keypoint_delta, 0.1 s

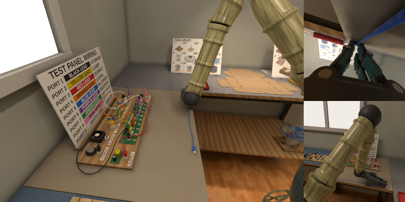R 219 444 853, 12 35 93, -99 1 12, 11. Camera 462, 0 51 86, 100 0 0

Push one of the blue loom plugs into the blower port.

R491486493491506499513505497
